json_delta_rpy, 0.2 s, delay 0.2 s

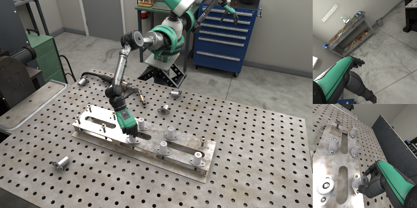R 149 -832 121, 1 3 -100, 85 -53 0, 16, tips 16 25 124, 16 67 126, 7 45 63, -10 43 56, -22 42 51. L 368 468 260, 0 0 -100, -100 0 0, 96, tips 15 12 123, 21 -106 124, 4 -106 125, -13 -107 122, -28 -104 102. Base. Camera 541 -1453 916, -30 70 -64, 92 39 0

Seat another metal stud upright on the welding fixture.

{"right": {"position": {"x": -0.3, "y": 0.7, "z": -2.2}, "grip": 0.01}}
